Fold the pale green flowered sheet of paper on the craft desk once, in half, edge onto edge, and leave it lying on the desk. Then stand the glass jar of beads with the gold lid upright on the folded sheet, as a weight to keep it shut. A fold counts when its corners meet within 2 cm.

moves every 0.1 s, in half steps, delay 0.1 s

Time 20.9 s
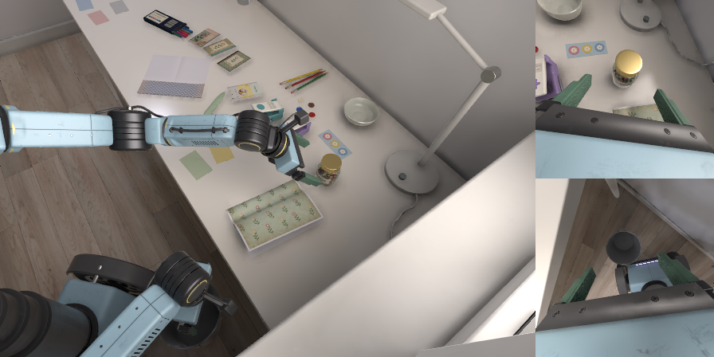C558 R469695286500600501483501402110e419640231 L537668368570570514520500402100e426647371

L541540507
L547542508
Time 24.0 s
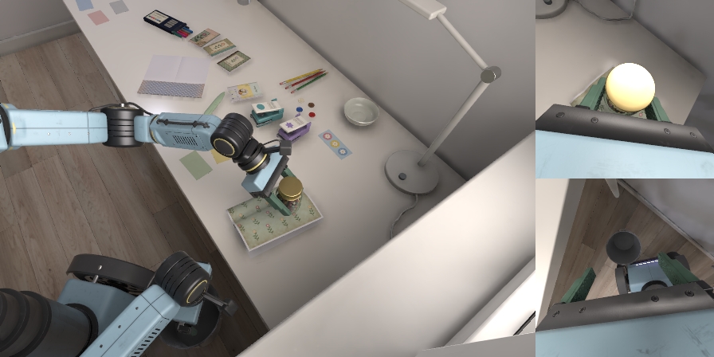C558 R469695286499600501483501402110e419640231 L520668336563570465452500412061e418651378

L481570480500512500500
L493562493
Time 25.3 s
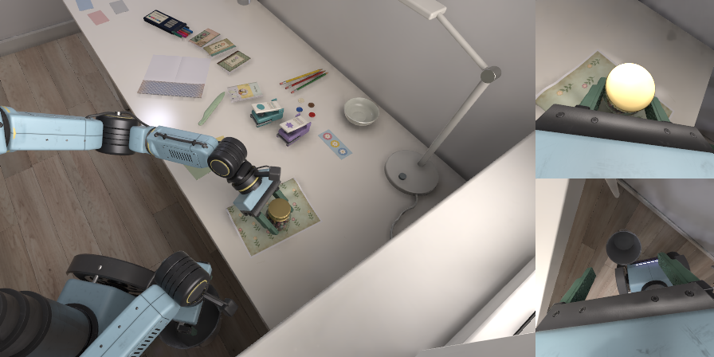C558 R469695286499600501483501402110e419640231 L518682333561569462447500415062e414656376

hold
hold
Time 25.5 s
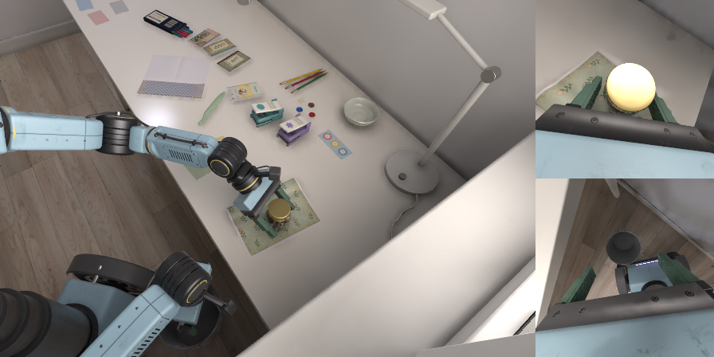C558 R469695286499600501483501402110e419640231 L518682333561569462447501415091e414656376

hold
L491488507
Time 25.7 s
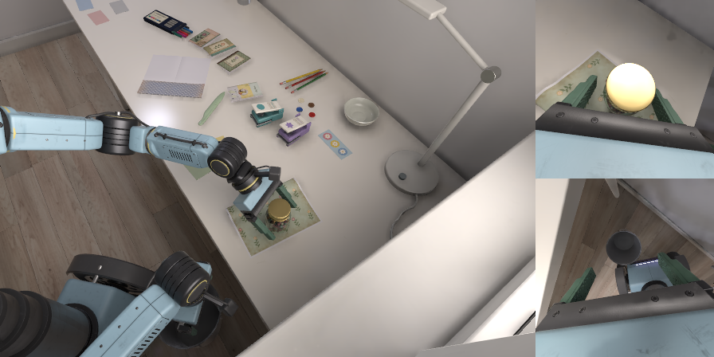C558 R469695286499600501483501402110e419640231 L518682333561569462447500415092e414656376

L478472515498500502500
L466450521
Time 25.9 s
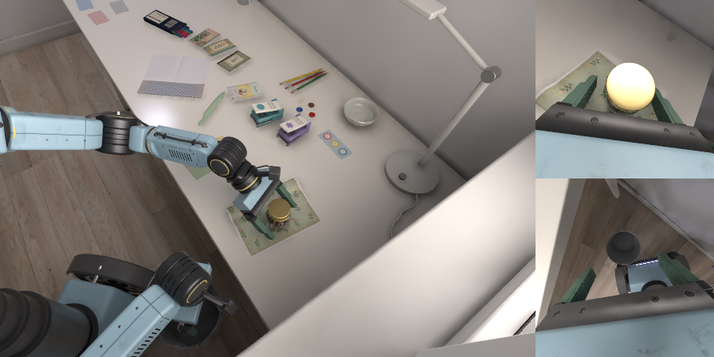C558 R469695286499600501483501402110e419640231 L516680334561569462447500415092e412655379

L463434525
L465424523
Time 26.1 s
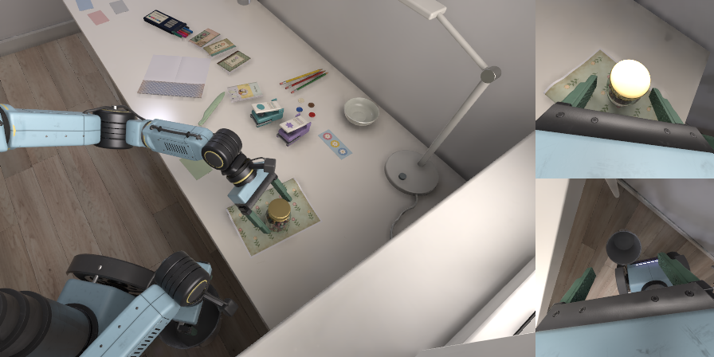C558 R469695286499600501483501402110e419640231 L512674336561569462447500415092e410653383

L470420520
L478428515
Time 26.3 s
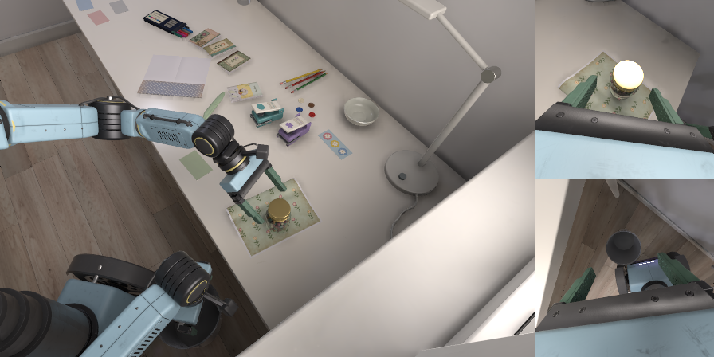C558 R469695286499600501483501402110e419640231 L508666339561570462447500415092e409650387

L483440512
L491464505
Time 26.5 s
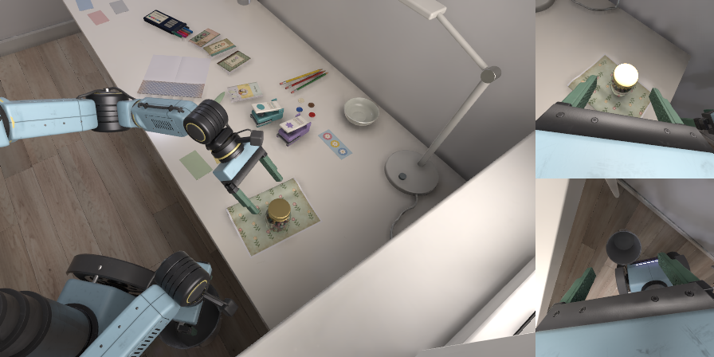C558 R469695286499600501483501402110e419640231 L506658340561570462447500415092e409647389

hold
hold
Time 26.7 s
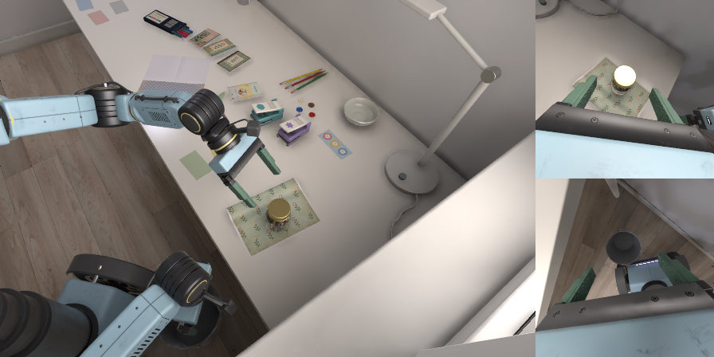C558 R469695286499600501483501402110e419640231 L505655340561570462447500415092e409646390

hold
hold
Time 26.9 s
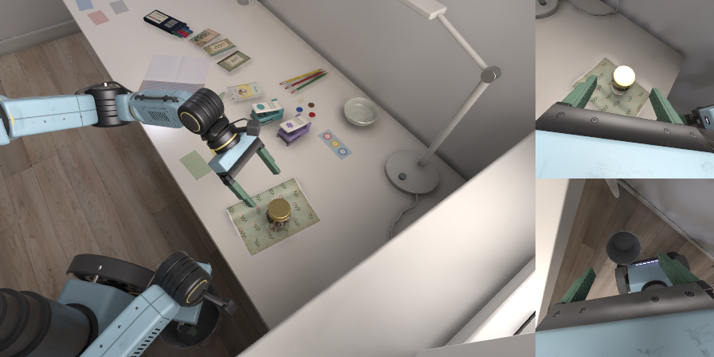C558 R469695286499600501483501402110e419640231 L505655340561570462447500415092e409646390

hold
hold
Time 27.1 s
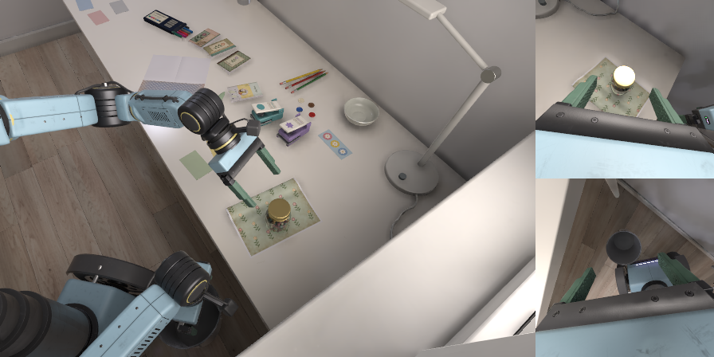C558 R469695286499600501483501402110e419640231 L505655340561570462447500415092e409646390

hold
hold
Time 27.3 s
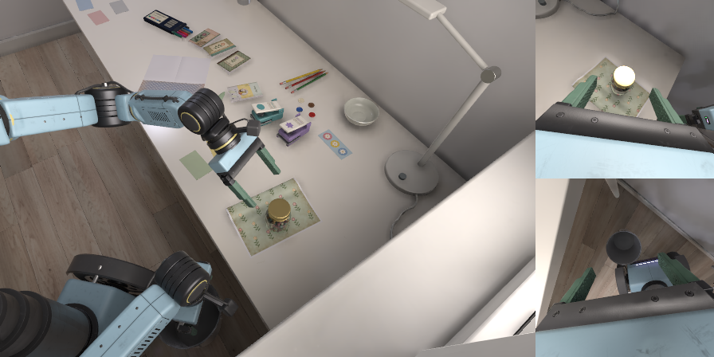C558 R469695286499600501483501402110e419640231 L505655340561570462447500415092e409646390

hold
hold
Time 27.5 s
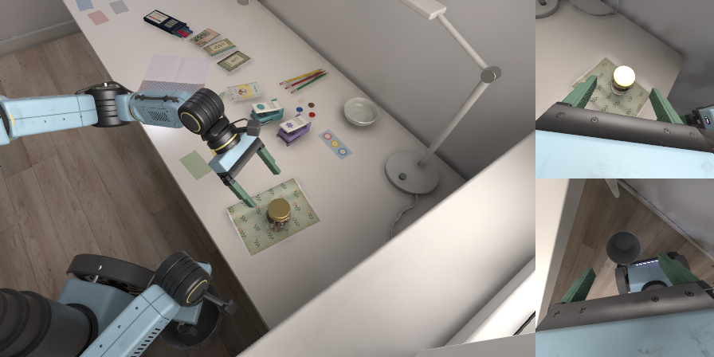C558 R469695286499600501483501402110e419640231 L505655340561570462447500415092e409646390

done
